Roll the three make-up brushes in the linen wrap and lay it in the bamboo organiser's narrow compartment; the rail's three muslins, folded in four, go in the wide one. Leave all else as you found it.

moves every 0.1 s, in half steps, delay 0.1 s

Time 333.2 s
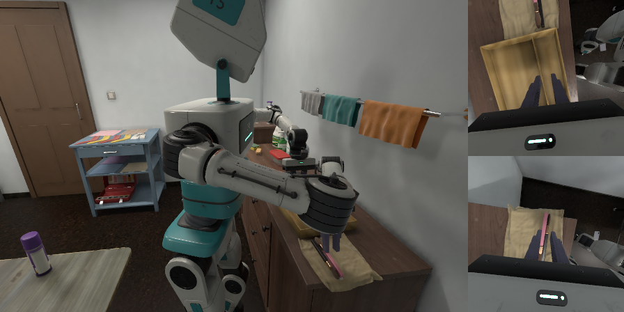C520 R575633380503598481401501487025e539557325 L569628450502597476401499488028e552552539

R487498474522500504500 L502502484
R487500476522500502500 L502502468
R486502478522500502500 L499500456
R486504482522500502500 L498500449
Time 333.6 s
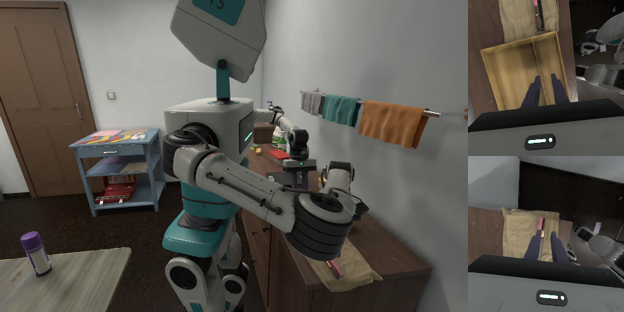C520 R572633374501600497401501488025e530558312 L569628445502597476401499488028e558554534

R484510484520500504500 L498500445
R484516484520500504500 L496502443e544508447
R483520486522500502500 L494502445
R483520486520500502500 L492502445
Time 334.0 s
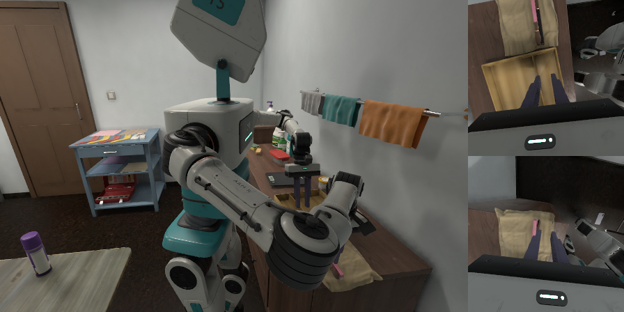C520 R569635371499599513401500488025e520561304 L569628432502597476401499488028e568557522

R485516490516500502500 L490504445
R491512495510500501500 L492504447
L490504447
R500502500502500500500 L488506446
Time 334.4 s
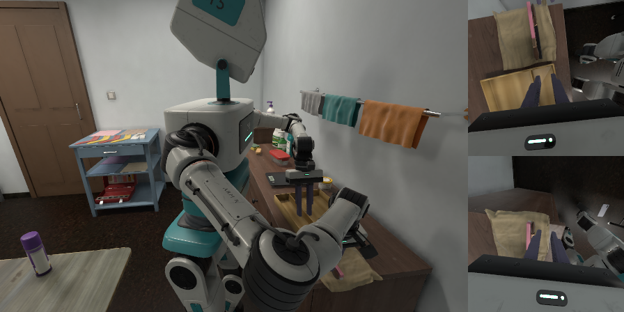C520 R566638369498597524401501488025e515563300 L567629420502597476401499488028e574560509

L486512448
L483518452
L481526456
L480530460
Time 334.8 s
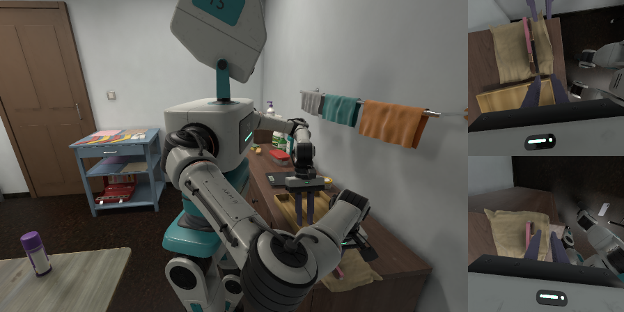C520 R566639369498597524401501488025e515563300 L563632409502597476401499488028e577565497

L487524470
L492516483
L495508491
hold
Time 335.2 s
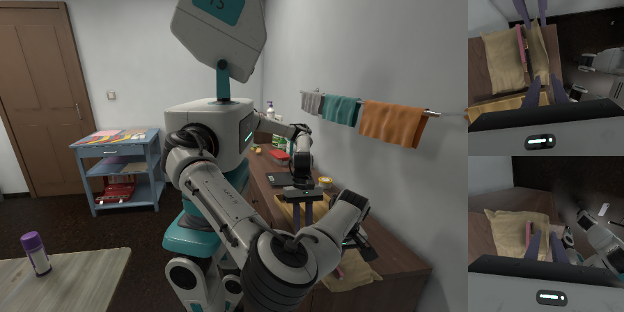C520 R566639369498597524401501488025e515563300 L560637403502597476401499488028e577568492

hold
hold
R500506500 L500508500
R498514500 L498516500
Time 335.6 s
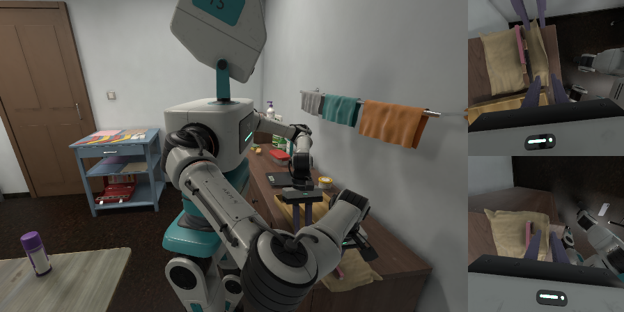C520 R566639369498597524401501488025e515563300 L560638403502597476401499488028e577568492

R498520500 L498522500
R498524500 L498524500
R498524500 L498526500
R498522500 L498526500
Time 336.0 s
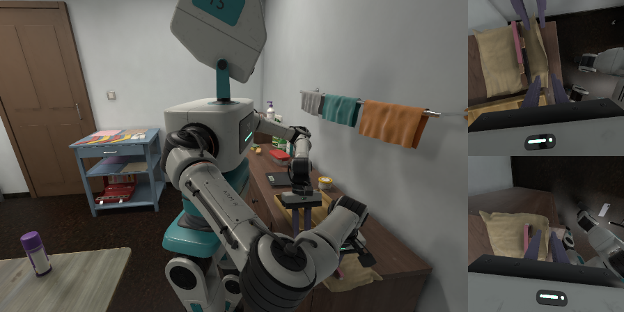C520 R566644369498597524401501488025e515566301 L560643403502597476401499488028e576571492

R498518500 L500520502e498504498
R500512500 L500512500e500498498
L500506500
R500502500
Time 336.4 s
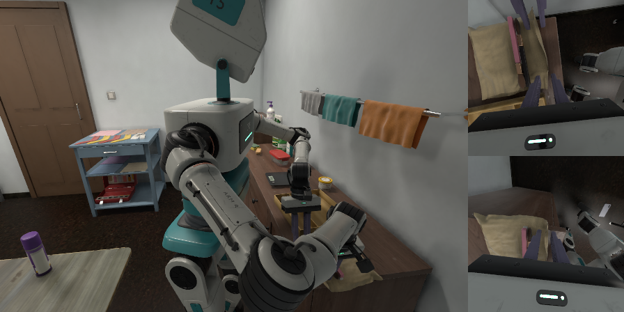C520 R566647369498597524401501488025e515567301 L560647403502597476401499488028e576572492

hold
R500500500500500500475 L500500500500500500472
hold
hold
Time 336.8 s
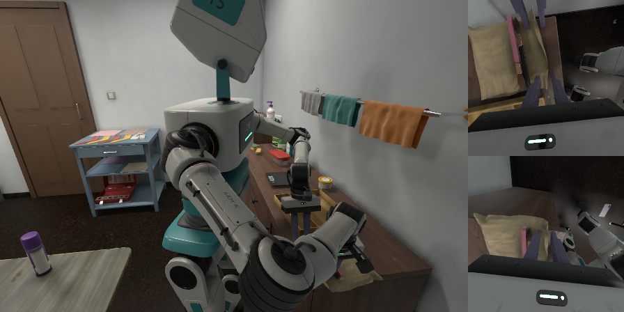C520 R566647369498597524401501488025e515567301 L560647403502597476401499488020e576572492

hold
hold
hold
hold
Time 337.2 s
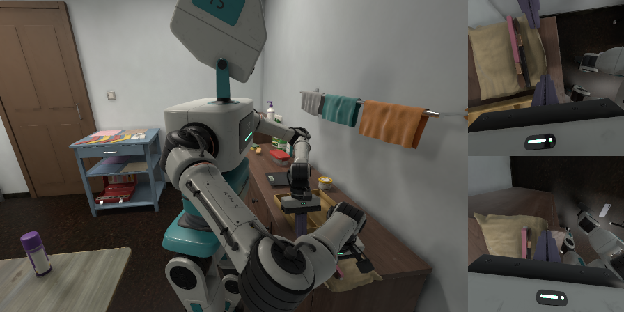C520 R566647369498597524401501487002e515567301 L560647403502597476401499488001e576572492

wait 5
R500492500 L502490500
R502484500 L504482500
R506478501 L508476501
R510474501 L514474502
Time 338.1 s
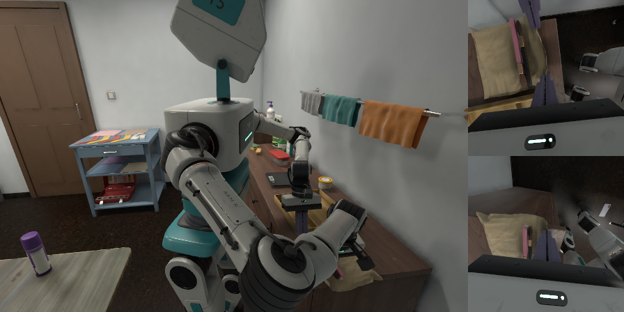C520 R566644369498597524401501488002e515565301 L561643403502597476401499488001e577570492

R514476502 L518474502
R516478502 L520476502
R520480502 L522480504
R522484502 L526482505
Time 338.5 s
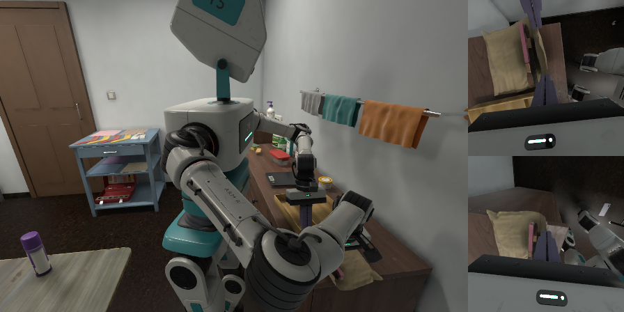C520 R570639370498597524401501487002e517563302 L565638404502597476401499488001e577567494

R526490503 L530488503
R528494503 L530496503
R528498503 L532502504
R528502503 L532504504
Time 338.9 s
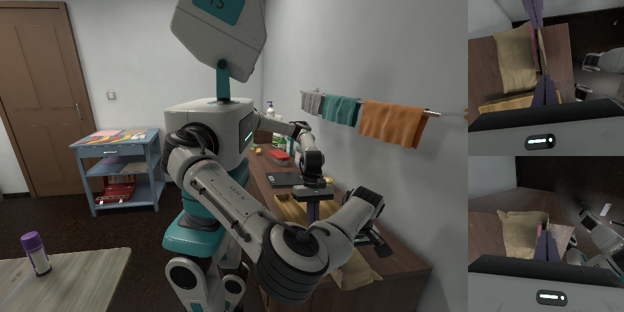C520 R576637370497597524401500487002e521563305 L571636405502597476401499488001e578565495

R526508503 L530508503
R524510505 L526512503
R518510504 L518514502
R510508501 L512512501
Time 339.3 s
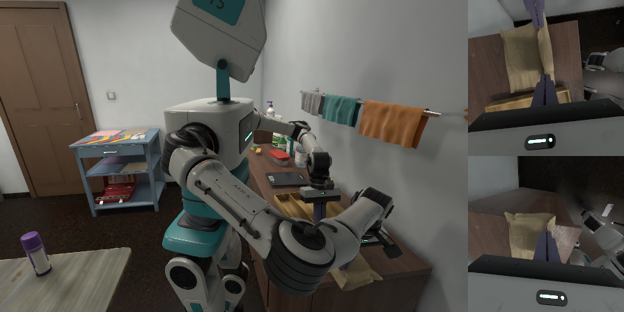C520 R581639371497597524401500487002e524564308 L577639405502597476401499488001e577565496

hold
R500502500
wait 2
R500500500500500500511 L500500500500500500512
hold
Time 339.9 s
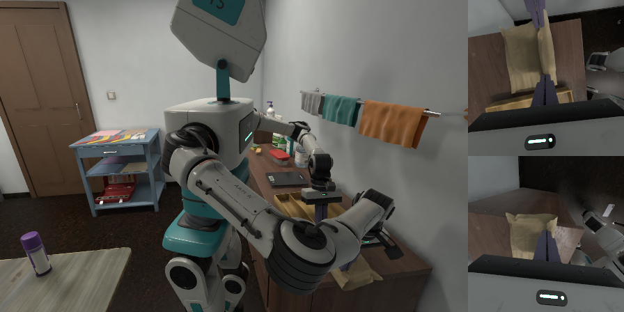C520 R581640371498597524401501488002e525564308 L578640405502597476401499488001e577566496

hold
hold
hold
hold
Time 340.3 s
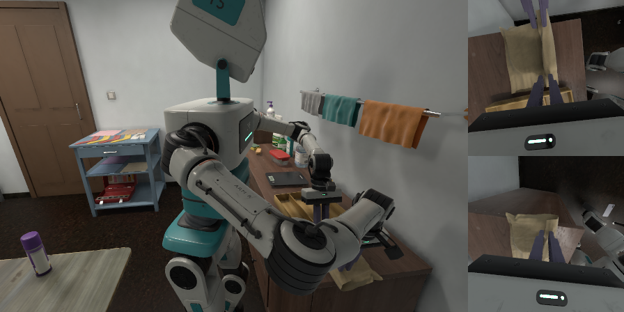C520 R581640371498597524401501488013e525564308 L578640405502597476401499488013e577566496

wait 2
R502500500
R506500501 L506500501
R512500501 L512500501
R516500502 L516500502
R518500502 L518502502
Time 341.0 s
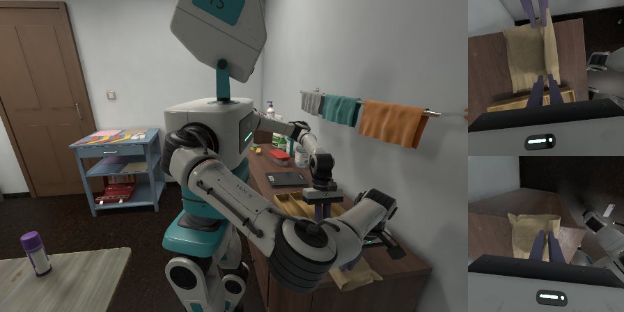C520 R584640371497597524401501487013e526564310 L580640405502597476401499488013e577565496

R518504502 L518504502
R514510504 L514508504
R508516501 L508514503
R504518500 L504518500
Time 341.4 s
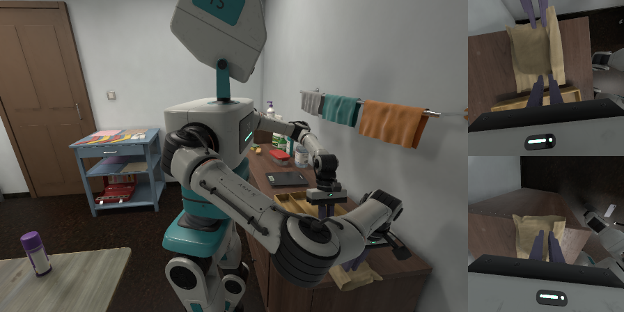C520 R587642372497597524401500488013e528565312 L583641406502597476401499488013e577566497

R502514500 L502516498
R502508500500500500503 L502510500
R512500501500500500503 L510500501
R522494504500500500505 L522492502500500500504
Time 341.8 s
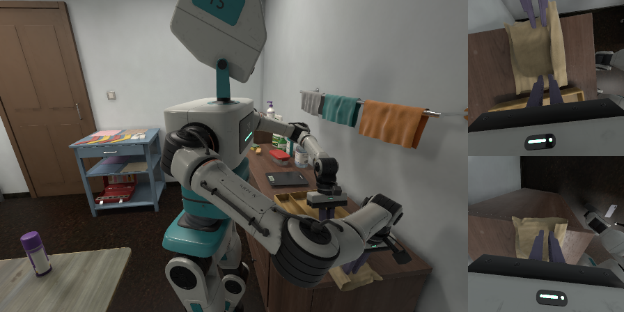C520 R588644372497597524401500487016e529566314 L584644406502597476401499488013e577567496

R532490506 L534488504
R540490506 L542488507500500500506
R544490507 L544492507
R544492507500500500503 L542494507500500500507
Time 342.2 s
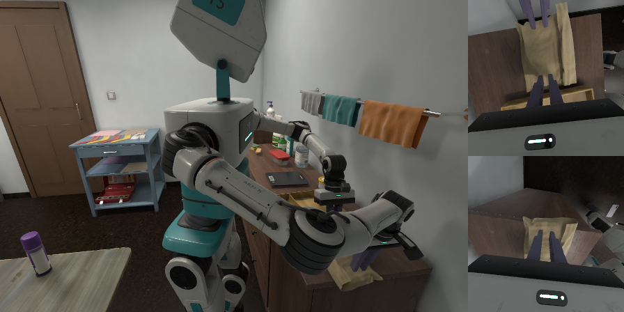C520 R596641373497597524401500487018e534565320 L593641407502597476401499488019e577565497

R542494507 L544494505
R540496504 L542496505
R532498504 L532498504
R522498502 L522500502
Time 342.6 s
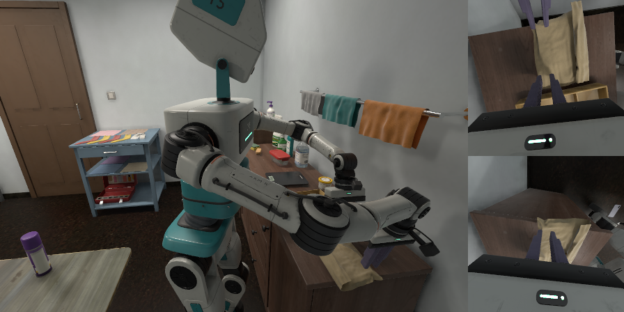C520 R604641374496597525401500487021e539564328 L601640408502597476401499488020e578564496

hold
R504500500
L500500500
hold
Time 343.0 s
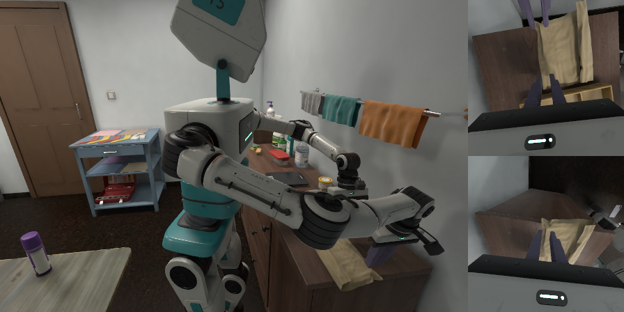C520 R606640375497597524401500487021e540564329 L603640408502597476401499488020e578564495

hold
R500508500 L500506500
R500514500 L500514500
R498520500 L498522500
R498522500 L498522500
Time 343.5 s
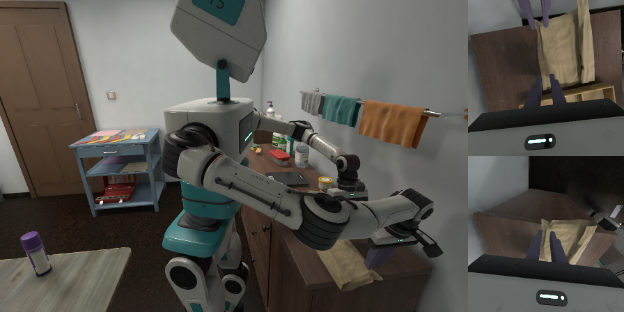C520 R606643375497597524401500487021e539565330 L603643408502597476401499488020e578565495

R500518500 L500518500
R500512500 L500512500
R500506500
hold
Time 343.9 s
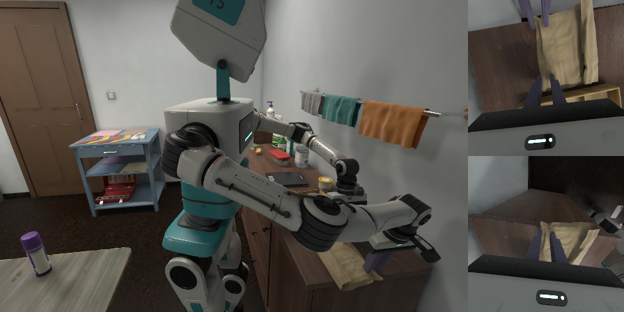C520 R606646375497597524401500487021e539566330 L602646408502597476401499488020e577567495

hold
L500500500
R500502502 L500502500
R500504502
R500506500 L500502498
R500504500 L500502498
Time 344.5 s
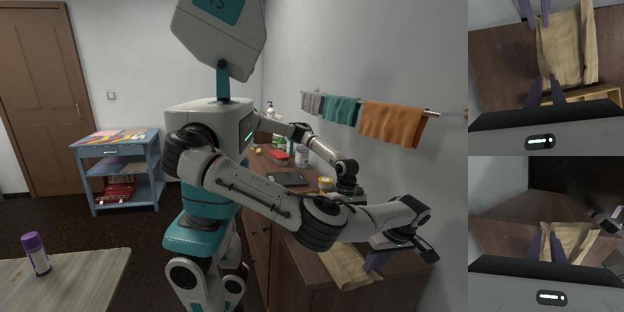C520 R606647375497597524401500487021e539567331 L602646408502597476401499488020e577567495

R500504502
R500506502500500500490 L500502500500500500490
R500506502500500500490 L500504500500500500490
R500508500500500500490 L500504498500500500490
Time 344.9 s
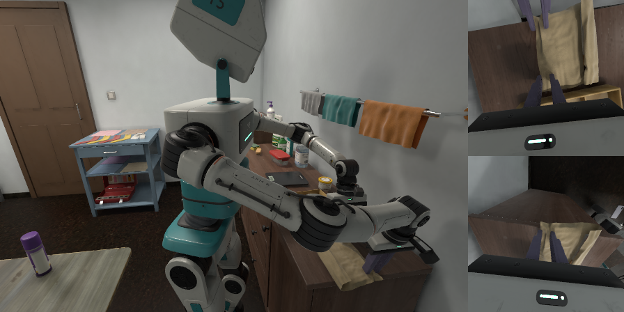C520 R606647375497597524401500487021e539567331 L602647408502597476401499488020e577567494

L500504498
R500506500500500500492 L502504500500500500491
R498506500500500500495 L502504500500500500495
R498506500500500500495 L500504500500500500495
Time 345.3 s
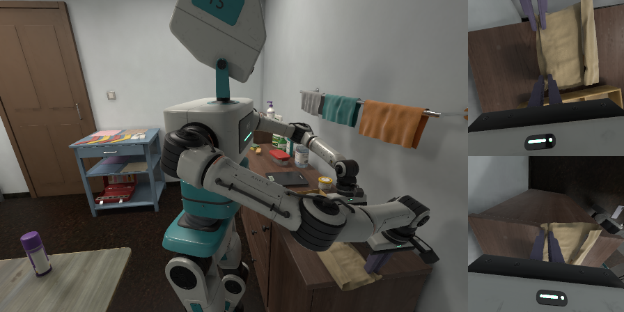C520 R606647375497597524401501487011e539567331 L602647408502597476401499488011e577567494

R500506500500500500495 L500504500500500500495
L502504502
L502504502
hold
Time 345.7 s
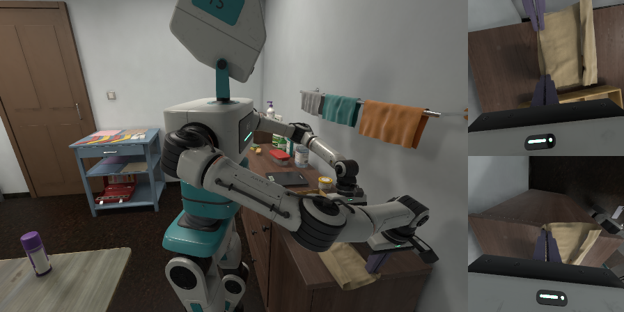C520 R606647375498597524401501487004e539567331 L602647408502597475401499488003e577567494

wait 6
R500508500
hold
R498506500 L502506502
hold
hold
hold
L502504502
R500508500
hold
hold
R500506500
